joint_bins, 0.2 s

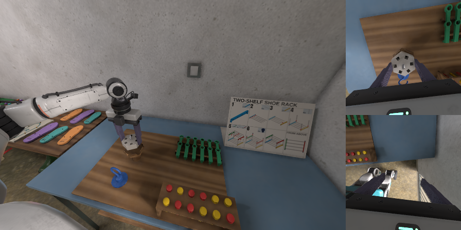R joints 125 73 -88 122 -61 113 -125, 310 -320 320, 0 0 -100, 0 -100 0, 128. L joints 82 75 -77 107 89 -96 47, 414 392 150, 0 0 -100, 25 -97 0, 75. Torso joints 363. Base. Camera 150 39 552, 75 37 -55, 44 -90 0

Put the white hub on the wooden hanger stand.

128 128 128 128 128 128 128 255 125 128 127 129 126 131 129 130 128 128 128 128
